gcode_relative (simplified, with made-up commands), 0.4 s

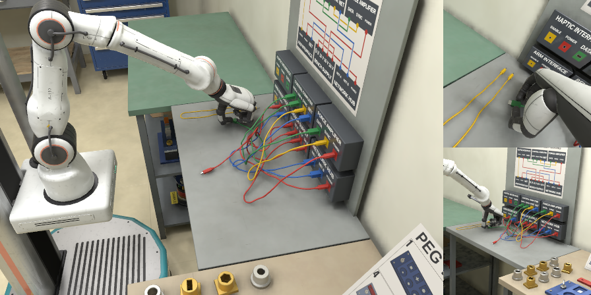R 632 150 3, -2 15 -99, 98 18 0, 7, tips 24 46 154, 25 88 157, 8 62 105, -14 57 93, -30 56 84. Base. Camera 428 -953 775, 11 78 -62, 99 -16 -3

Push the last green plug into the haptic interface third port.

G91 G1 X-0.7 Y2.5 Z1.7 A12.1 B1.9 C0.4 S7.0
